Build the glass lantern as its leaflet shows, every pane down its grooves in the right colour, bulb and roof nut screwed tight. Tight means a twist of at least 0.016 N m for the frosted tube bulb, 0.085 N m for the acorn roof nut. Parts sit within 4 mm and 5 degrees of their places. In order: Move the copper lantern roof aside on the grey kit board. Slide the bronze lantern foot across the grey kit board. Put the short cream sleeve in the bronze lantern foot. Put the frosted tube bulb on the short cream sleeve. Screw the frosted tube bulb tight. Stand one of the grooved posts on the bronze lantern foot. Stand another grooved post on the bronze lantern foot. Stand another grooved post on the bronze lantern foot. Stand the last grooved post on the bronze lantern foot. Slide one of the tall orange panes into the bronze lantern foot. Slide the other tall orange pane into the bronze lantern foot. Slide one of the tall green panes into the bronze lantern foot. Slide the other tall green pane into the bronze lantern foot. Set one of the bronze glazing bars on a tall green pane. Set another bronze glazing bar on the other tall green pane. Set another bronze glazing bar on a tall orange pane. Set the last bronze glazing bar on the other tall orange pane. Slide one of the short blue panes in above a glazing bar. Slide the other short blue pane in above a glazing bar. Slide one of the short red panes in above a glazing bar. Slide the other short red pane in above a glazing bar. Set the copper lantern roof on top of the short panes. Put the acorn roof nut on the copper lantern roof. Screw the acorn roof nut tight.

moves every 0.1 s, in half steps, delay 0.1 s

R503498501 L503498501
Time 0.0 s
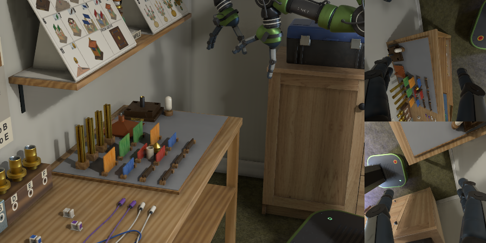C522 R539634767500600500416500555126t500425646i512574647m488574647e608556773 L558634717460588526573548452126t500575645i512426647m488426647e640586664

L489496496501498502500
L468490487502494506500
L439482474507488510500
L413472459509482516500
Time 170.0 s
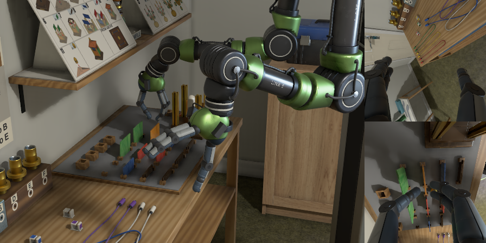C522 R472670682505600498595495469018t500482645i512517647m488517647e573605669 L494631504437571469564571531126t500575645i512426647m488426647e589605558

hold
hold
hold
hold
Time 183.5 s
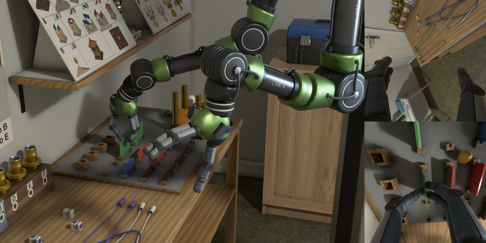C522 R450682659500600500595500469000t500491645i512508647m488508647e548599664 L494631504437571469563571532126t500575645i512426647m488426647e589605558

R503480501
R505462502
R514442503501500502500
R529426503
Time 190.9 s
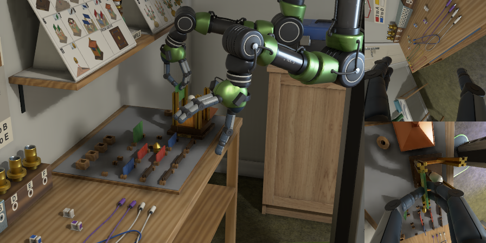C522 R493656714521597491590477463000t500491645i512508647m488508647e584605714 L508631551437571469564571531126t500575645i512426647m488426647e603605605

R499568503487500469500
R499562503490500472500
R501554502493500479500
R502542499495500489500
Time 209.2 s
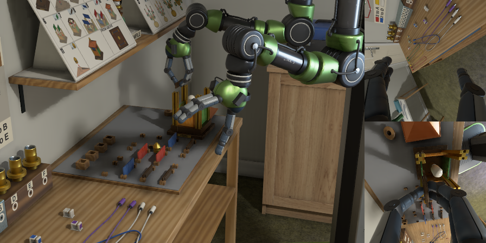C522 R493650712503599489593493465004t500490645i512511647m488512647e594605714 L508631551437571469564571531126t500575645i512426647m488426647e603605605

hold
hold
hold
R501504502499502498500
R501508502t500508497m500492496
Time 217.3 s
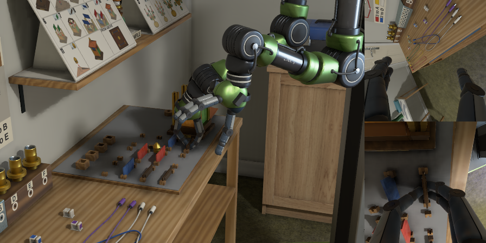C522 R502691673505600498595495469004t500489645i512510647m488511646e587605709 L508631551437571469564570531126t500575645i512426647m488426647e603605605

R503408507506500498500
R506388519507500497500
R511372530507502497500
R512366538505502496500
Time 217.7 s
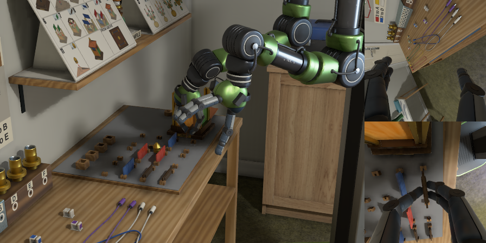C522 R502677674506600501595495469004t500489645i512510647m488510646e590605710 L508631551437571469564571531126t500575645i512426647m488426647e603605605

R515376546
R519396555499502498500
R525422568496504500500
R534444588490506502500
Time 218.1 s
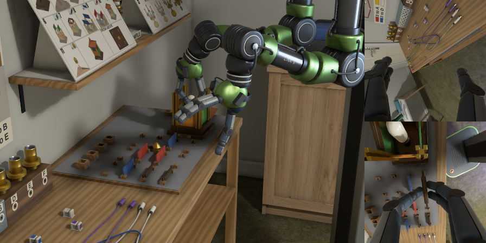C522 R505656681507600502595494468004t500489645i512510647m488510646e594605713 L508631551437571469564571531126t500575645i512426647m488426647e603605605

R537466602485506505500
R540482609483506505500
R537498595483504505500
R528512571488504503500
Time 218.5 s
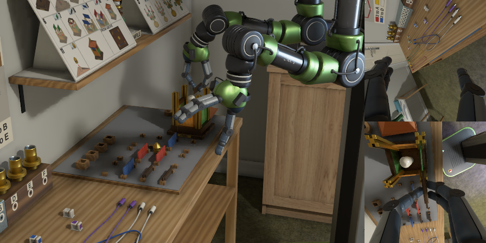C522 R510649697505600494594493465004t500489645i512510647m488510646e606605717 L508631551437571469564571531126t500575645i512426647m488426647e603605605

R519518544493502503500
hold
hold
hold
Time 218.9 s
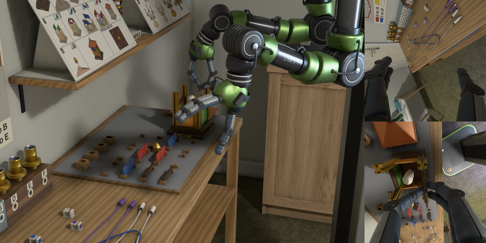C522 R514651706503599488593493464004t500489645i512510647m488510646e613604717 L508631551437571469564571531126t500575645i512426647m488426647e603605605

hold
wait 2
R501504502500502500500
R501508502501504502500
R501510502
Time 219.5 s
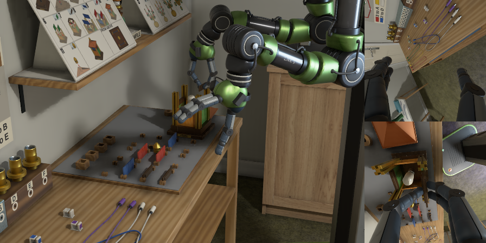C522 R514651706503599489593493464004t500489645i512510647m488510646e614604717 L508631551437571469564571531126t500575645i512426647m488426647e603605605

R503510501
R503508503500500500500
R504508505
R504508505
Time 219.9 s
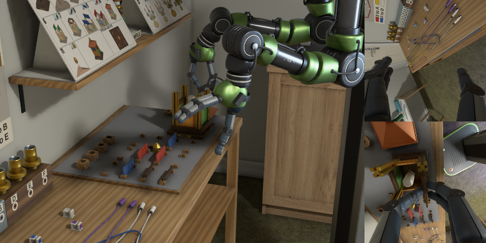C522 R514653706502599489593494463004t500489645i512510647m488510646e614604717 L508631551437571469564571531126t500575645i512426647m488426647e603605605

R503510503502500499500
R501510497509500496500
R499510494515500495500
R499506494515500495500
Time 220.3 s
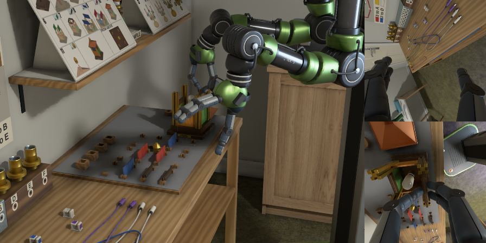C522 R514655707503599490593493463004t500489645i512510647m488510646e614604717 L508631551437571469564571531126t500575645i512426647m488426647e603605605

hold
hold
hold
hold
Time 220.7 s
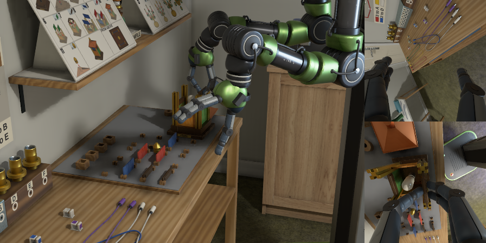C522 R514656706506600497592494462004t500489645i512510647m488510646e612604717 L508631551437571469564571531126t500575645i512426647m488426647e603605605

hold
R503506501502500506500
R503516501506500513500
R506530499510500528500
R508540499515500539500
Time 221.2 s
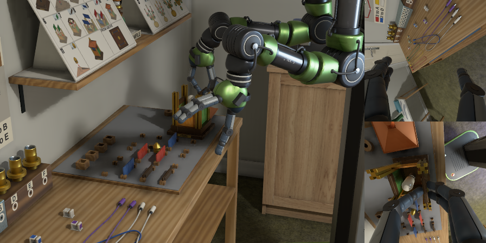C522 R514657706503600498593497462004t500489645i512510647m488510646e613604718 L508631551437571469564571531126t500575645i512426647m488426647e603605605

R511548500518500547500
R510548498518500547500
R507540497512498534500t500508496i500493497m500495498
R504530498506498519500t500507497i500495498m500497499
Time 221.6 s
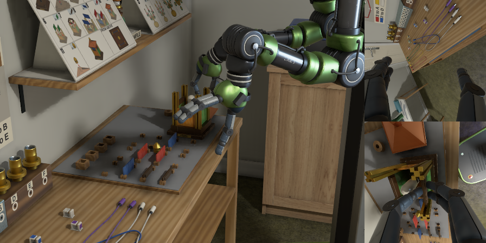C522 R514664706479598508590522462005t500488645i512509647m488510646e622602723 L508631551437571469564571531126t500575645i512426647m488426647e603605605

R500518500t500503499i500499500m500499500
R500512500t500499500i500501500m500501500
Rt500498500i500502500m500502500
Rt500497500i500503500m500503500
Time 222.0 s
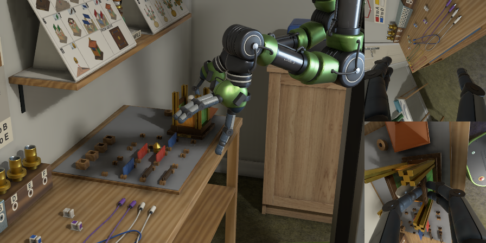C522 R514668706472595511588530464007t500487646i512510647m488511646e624601725 L508631551437571469564571531126t500575645i512426647m488426647e603605605

Rt500496500i500504500m500505500
Rt500496500i500507500m500505500
Ri500505500
hold
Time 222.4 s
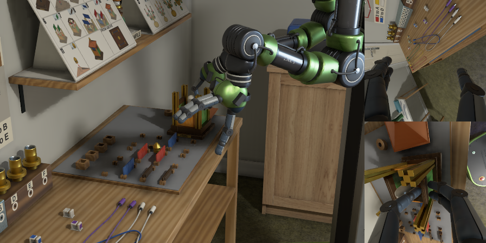C522 R514669706471595511588530464014t500483645i512514647m488515646e624601725 L508631551437571469564571531126t500575645i512426647m488426647e603605605

R503488501
R503472501t500498500
R503454501498500496500
R504440500494500487500
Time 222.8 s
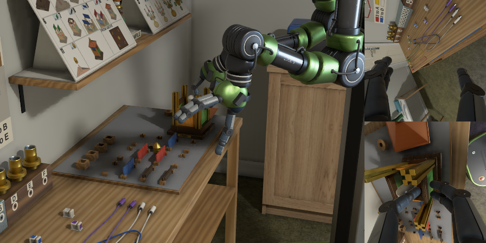C522 R514667706471595511588530464019t500481645i512518647m488517646e624601726 L508631551437571469564571531126t500575645i512426647m488426647e603605605

R506430498490500478500t500498500i500502499m500503500
R507426495489500470500
R502436484489500470500t500499500i500502500
R494452466490500476500
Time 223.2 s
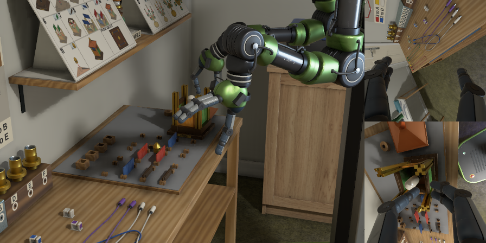C522 R515656706481598507591520463022t500480645i512519646m488519646e623601724 L508631551437571469564571531126t500575645i512426647m488426647e603605605

R483474444492500482500
R470496421495502489500
R461522414497502493500
R455544421498500494500
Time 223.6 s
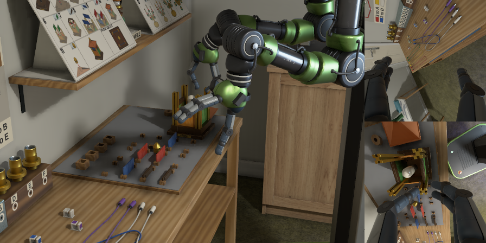C522 R513651698493600502592507462023t500479645i512520647m488520646e613604721 L508631551437571469564571531126t500575645i512426647m488426647e603605605

R450566441498498494500
R445582458498494494500
R444586472498492496500
R451576482499492498500
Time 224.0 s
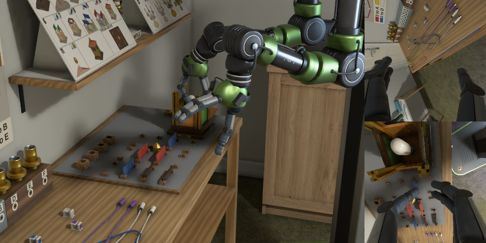C522 R504661686497600501593503462023t500479645i512520647m488520646e601605716 L508631551437571469564571531126t500575645i512426647m488426647e603605605

R465554489499492498500
R481528495
hold
hold
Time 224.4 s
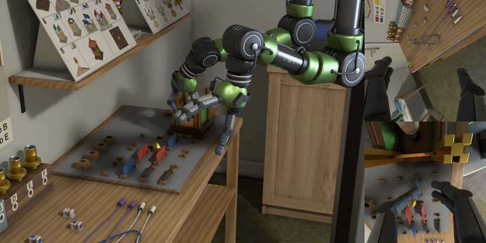C522 R497671683499600501594501466023t500479645i512520647m488520646e593605713 L508631551437571469564570531126t500575645i512426647m488426647e603605605

hold
hold
B503507500
B507520500
